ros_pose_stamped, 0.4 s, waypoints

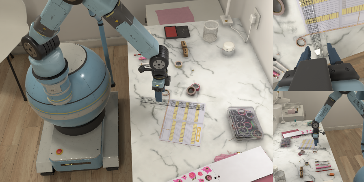R 397 549 67, 0 0 -100, 95 -30 0, 54. Camera 1386 479 1146, -69 -3 -73, 4 100 -8
pose: {position: {x: 0.3966, y: 0.5490, z: 0.0665}, orientation: {x: 0.806, y: 0.592, z: -0.001, w: 0.000}}
gripper: {position: 0.0539}

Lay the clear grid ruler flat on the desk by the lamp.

pose: {position: {x: 0.3915, y: 0.5642, z: 0.0139}, orientation: {x: 0.798, y: 0.602, z: 0.000, w: 0.000}}
